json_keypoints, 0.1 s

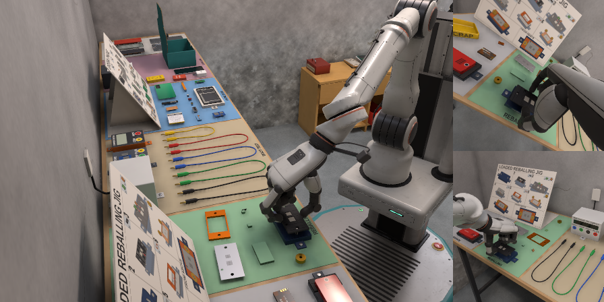R 607 0 32, 5 4 -100, 87 -49 2, 29, tips 23 32 155, 24 100 156, 9 64 89, -14 61 80, -32 59 73. Base. Camera 1254 452 721, -59 -61 -53, -70 71 -4
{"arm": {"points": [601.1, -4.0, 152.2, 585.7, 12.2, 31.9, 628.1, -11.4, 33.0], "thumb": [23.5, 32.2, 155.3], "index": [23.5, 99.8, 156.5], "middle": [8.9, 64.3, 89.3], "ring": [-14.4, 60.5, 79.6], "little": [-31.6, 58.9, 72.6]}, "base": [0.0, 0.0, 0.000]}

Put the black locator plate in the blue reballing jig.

{"arm": {"points": [600.6, -4.5, 149.0, 591.8, 8.1, 28.8, 621.0, -8.2, 29.6], "thumb": [23.7, 44.2, 151.6], "index": [25.3, 88.8, 151.9], "ring": [-14.5, 60.8, 79.0], "little": [-31.1, 58.9, 72.7]}, "base": [-0.1, -0.1, 0.000]}
